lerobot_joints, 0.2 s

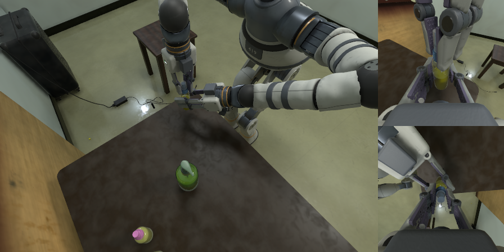R joints 154 -1 63 70 136 82 154, 449 31 154, 0 2 -100, 99 -10 -1, 22. L joints 152 42 36 131 -34 23 -44, 452 28 95, 52 -76 -38, -83 -57 0, 30. Torso joints 348. Camera 668 406 632, -26 -44 -86, -81 59 -5
{"right_j1.pos": 154.1, "right_j2.pos": -0.7, "right_j3.pos": 63.4, "right_j4.pos": 69.6, "right_j5.pos": 135.5, "right_j6.pos": 81.8, "right_j7.pos": 153.7, "right_grip.pos": 18, "left_j1.pos": 151.8, "left_j2.pos": 42.3, "left_j3.pos": 35.8, "left_j4.pos": 131.1, "left_j5.pos": -33.5, "left_j6.pos": 23.1, "left_j7.pos": -43.8, "left_grip.pos": 25, "t1.pos": 348.2}

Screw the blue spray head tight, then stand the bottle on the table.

{"right_j1.pos": 154.1, "right_j2.pos": -1.1, "right_j3.pos": 63.2, "right_j4.pos": 69.1, "right_j5.pos": 135.4, "right_j6.pos": 82.1, "right_j7.pos": 154.1, "right_grip.pos": 42, "left_j1.pos": 152.2, "left_j2.pos": 41.9, "left_j3.pos": 35.3, "left_j4.pos": 131.6, "left_j5.pos": -32.9, "left_j6.pos": 24.1, "left_j7.pos": -44.1, "left_grip.pos": 17, "t1.pos": 348.2}
